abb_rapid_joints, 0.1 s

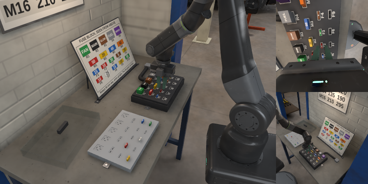R joints 28 34 99 0 47 -107, 414 -260 60, 0 -1 -100, -98 18 0, 17. Torso joints 500. Base. Camera 279 631 653, 23 -79 -58, -96 -27 -1
MoveAbsJ [27.6,34.1,98.5,-0.4,47.0,-106.8], vmax, fine, tool0;
g_MoveTo 17.0;
Set_torso [500.2];
Set_base [0.0,0.0,0.0];

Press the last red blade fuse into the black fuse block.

MoveAbsJ [21.0,32.3,101.8,-0.1,45.6,-100.5], vmax, fine, tool0;
